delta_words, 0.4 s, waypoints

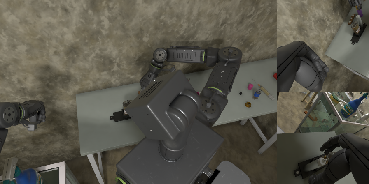R 55 853 693, 0 100 0, -64 0 -76, 57, tips 12 5 105, 19 74 106, 5 74 105, -9 33 56, -18 33 50. L -332 647 401, 0 100 0, -20 0 -98, 0, tips 17 -37 67, 14 -40 105, 5 -37 63, -8 -34 56, -18 -33 50. Base. Camera 1902, 0 78 63, 100 0 0

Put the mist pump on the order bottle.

R right 1 tipaway 0t500500500i500500500m500500500r500500500l500500500 L right 1 tipaway 0t500500500i500500501m500500501r500500500l501500500 B500504533
